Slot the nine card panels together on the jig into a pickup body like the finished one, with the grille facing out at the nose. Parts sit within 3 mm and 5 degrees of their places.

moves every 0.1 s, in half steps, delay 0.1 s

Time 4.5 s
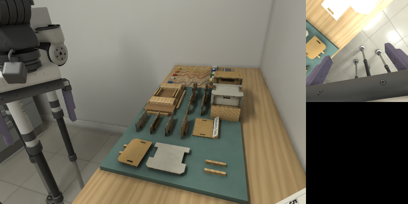C528 R437557328500600495424496435110e362535362

B498457500
B498458500
B498461500
B498464500
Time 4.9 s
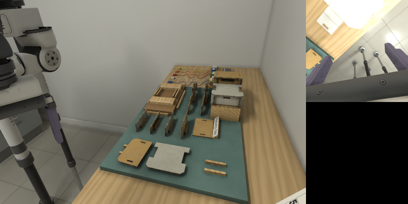C528 R438557309500600495424496435110e362535344

B498466499
B498469499
B499474500
B499478500
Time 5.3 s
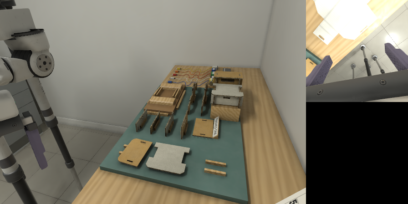C528 R437557295500600495424497435110e362535331

B499482500
B499487500
B500492500
hold
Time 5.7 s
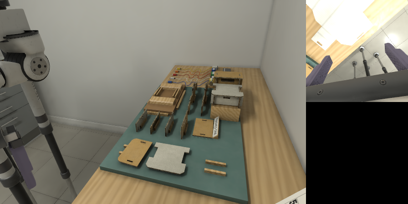C528 R437557288500600495424497435110e362535325

hold
hold
hold
hold
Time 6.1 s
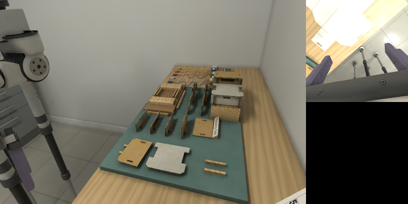C528 R438557288500600495424496435110e362535325

R514502522500498500460e493480504
R529504551499492499460e489458509
R543506576496482496460e487442513
R552508590496474493500e485432519
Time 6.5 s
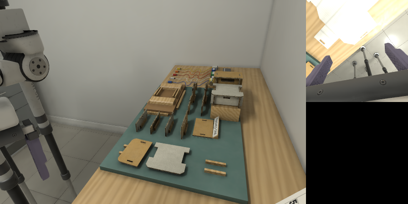C528 R443558297502600493428496430096e360527327

R556510597494468492460e495444514
R558510598496466490460e509478503
R559510600496464490460
R559510600496464490464
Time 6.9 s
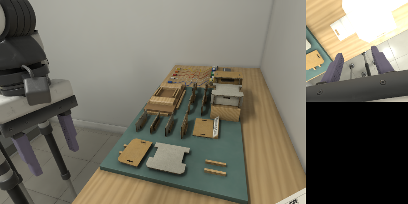C528 R456560318510599490447497415043e362520328

R559508600497464489500
R559508600497464489500
R559510600498464490500
R559510600500464489500
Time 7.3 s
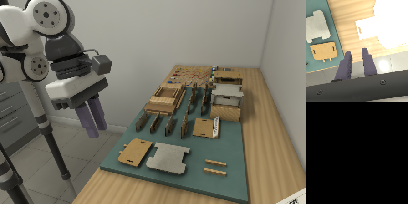C528 R468562339520598491471497404022e371522325

R559510600500464489500
R558510601500464489500
R558512601500464489500
R559512600501464487500
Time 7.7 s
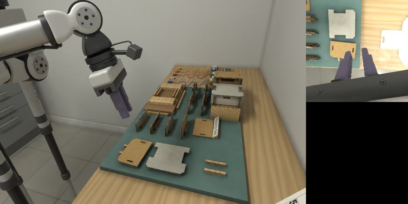C528 R481564361529596497497497400022e384524323

R561512601503464489500
R561512601503464489500
R559512602503464489500
R558512601506464489500
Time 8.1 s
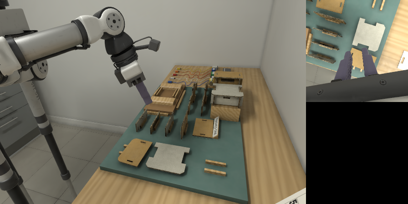C528 R494567382536593507524498403022e402526324

R558512601506464489500
R559514600506466489500
R558512601507466490500
R558514601507464490500
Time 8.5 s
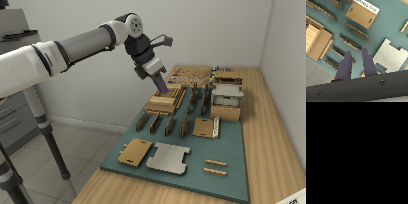C528 R507570404540589521548499412022e421530328

R558514601507464490500
R558514601508464491500
R559516600508464491500
R559516600508464491500
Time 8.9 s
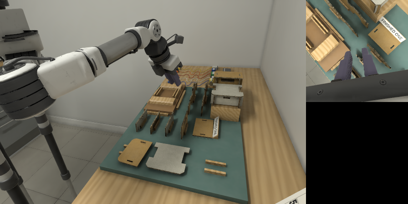C528 R520573425538586536569500428022e439537337

R558518598510464493500
R558518598510466493500
R555520598511466494500
R555522598511466494500
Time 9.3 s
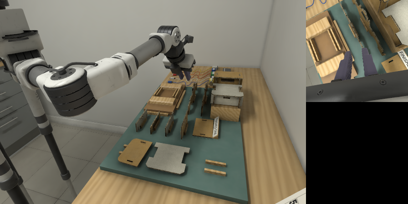C528 R532577447530581550586500448022e455544351

R555528595510468496500
R553532588508472497500
R540532567506484497500
R526530542503494497500
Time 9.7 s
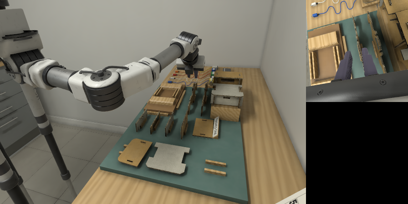C528 R542584465521577560594501466022e466551368

R512518517
R504506504
hold
hold
R500518503
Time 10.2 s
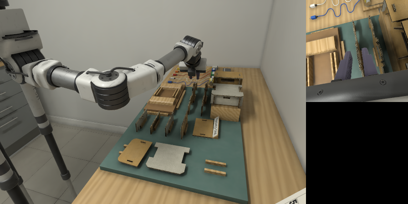C528 R544586468521577560594500467022e467552370

R500540506501500501500
R500556508
R500560508
R499550504
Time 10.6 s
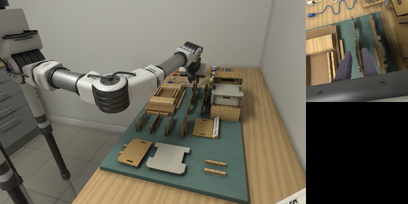C528 R544595469521577561594501467022e467558371

R499534501
R500514500
R500504500
hold
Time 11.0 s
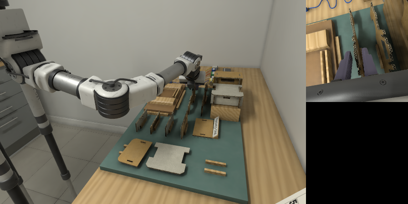C528 R544601469521577561594501467022e467560371

R500500500500500500478
hold
hold
hold
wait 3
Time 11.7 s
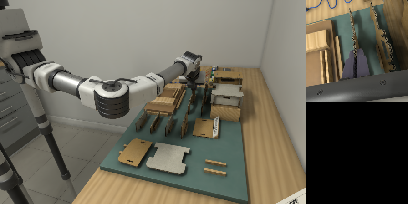C528 R544601469521577561594501467004e467560371

hold
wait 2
R500482500
R496460501e500490497
R472442506e497480486
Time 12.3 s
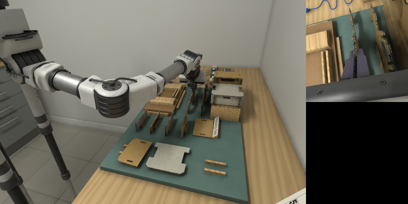C528 R543597469521577561594501467004e467559371

R445438513
R421448521
R407464527
R399480530
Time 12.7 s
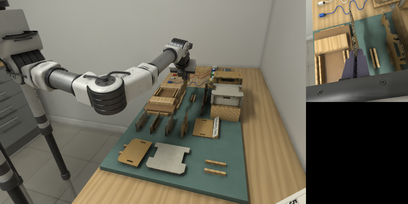C528 R528586474521577561594500466003e464553365

R396490530
R399498530
R404506527
R427514521500500500500
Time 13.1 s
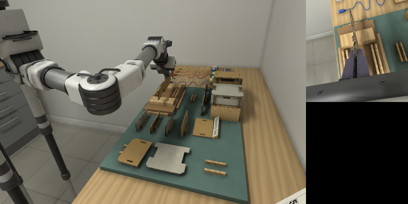C528 R507585480521576561594501466003e462551361

R451520513
R476516507
hold
hold
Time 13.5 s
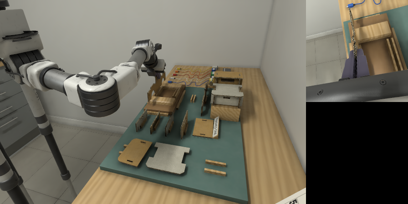C528 R500588482521576561594501466003e462552360

hold
R500506500
R500514503499498501500
R500528503
R500538500
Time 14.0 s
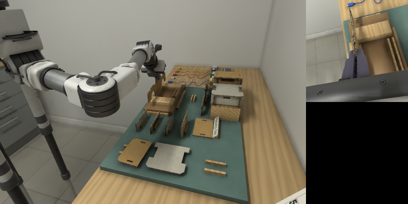C528 R500590482520577561594501467003e462553361

R499530499
R500516500
R500506500
hold
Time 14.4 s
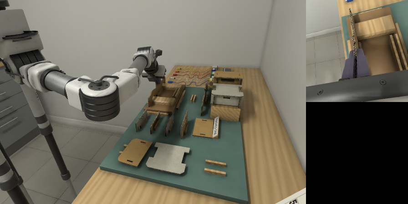C528 R500595482520577561594501467004e461556361

hold
R500502500500500500515
hold
hold
hold
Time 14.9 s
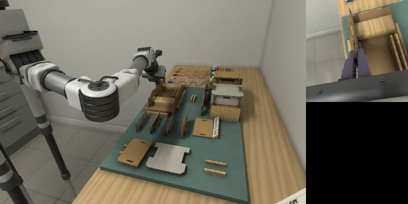C528 R500596482521577561594501467019e461556361

hold
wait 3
R500478500
R503452500
R514430494496500501500
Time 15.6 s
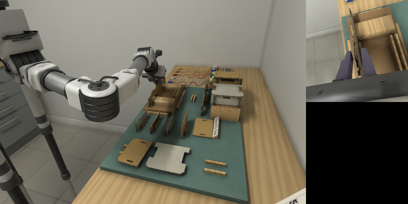C528 R500592482521577561594501467019e462553361

R530426487493500502500
R556442477492500503500
R579466468490500504503
R591486463489500503500
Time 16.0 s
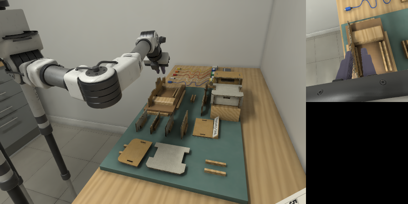C528 R509579478519580557594501467019e464544363

R594498463489500503500
R594506463489500503500
R593512462489500503500
R593518462489502503500
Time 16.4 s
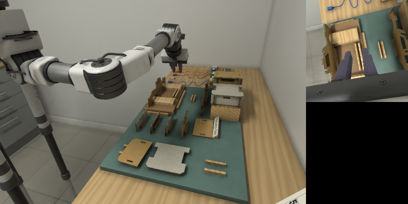C528 R529579470517585550595501467022e468542369

R593522462489502503500
R589526463487500502500
R582530468489500503500
R562532477492500503500
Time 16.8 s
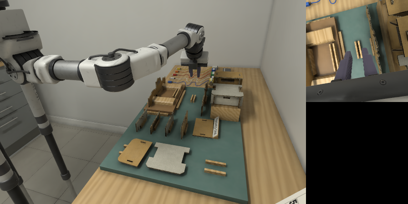C528 R548584462514589543595501467022e472542380

R539530483
R520518491
hold
R500500500499502499500
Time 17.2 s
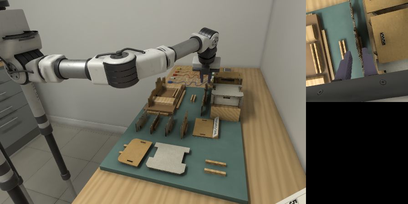C528 R555589459513590541595501467022e474544384

hold
hold
R500514500
R500530500
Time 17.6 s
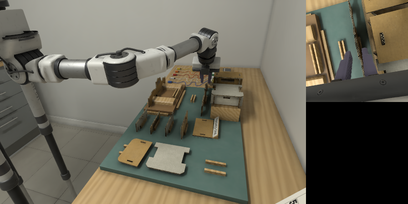C528 R555589459514591540594500467022e474544384

R500542500
R500544500
R500538500
R500526500
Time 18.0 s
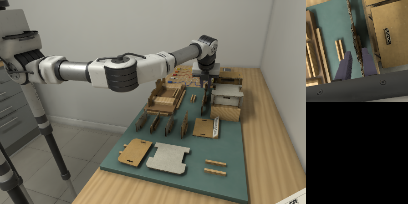C528 R555598459514591540594501467022e473548384

R500512500
hold
R500500500
R500500500501500499478
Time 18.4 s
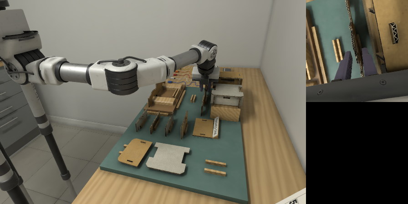C528 R555600459514591540594501467022e473549384

hold
hold
hold
hold
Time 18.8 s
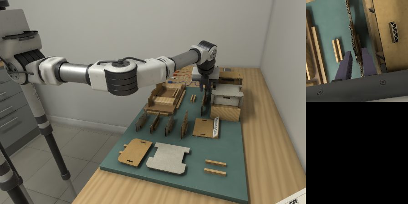C528 R555600459514590541594500467006e473549383

hold
hold
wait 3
R500480500
R496458501
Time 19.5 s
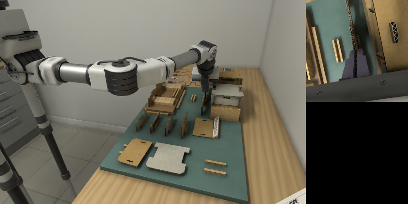C528 R555600459514590540594500467003e473549383

R470438507
R442434513
R415446521
R401466527e480486452
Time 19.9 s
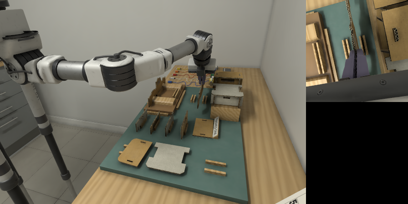C528 R547587461515590540594500466003e471542376

R394486528e480498455
R397500528e483498463
R420514522
R446524515
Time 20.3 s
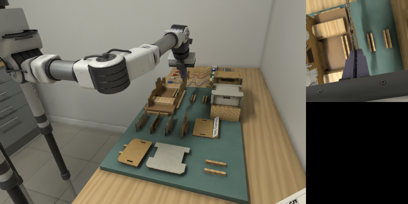C528 R526585467515590540594500466003e467541369

R476516507
hold
hold
hold
